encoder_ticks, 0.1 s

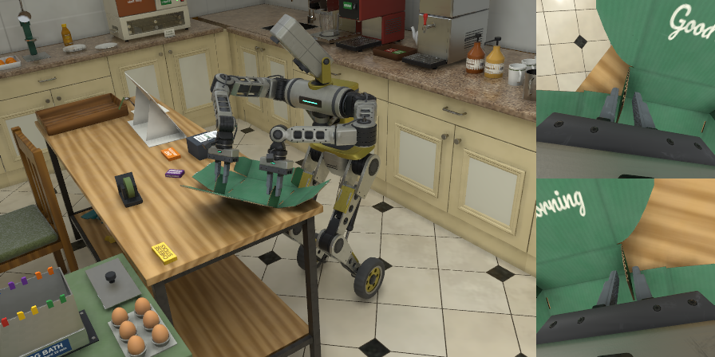R joints 109 15 -115 75 -81 61 -135, 585 -55 875, 33 8 -94, 21 -98 -1, 25. L joints 94 37 -91 94 -105 85 -110, 540 172 873, 33 7 -94, 21 -98 0, 25. Torso joints 291. Base. Camera 1684 1322 1781, -62 -63 -46, -68 73 -8
3286,2224,737,2898,1128,2747,517,25,3116,2474,1017,3121,851,3009,791,25,291,0,0,2048

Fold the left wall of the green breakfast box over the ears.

3286,2224,737,2898,1129,2747,517,20,3116,2474,1017,3120,851,3010,791,21,291,0,0,2048
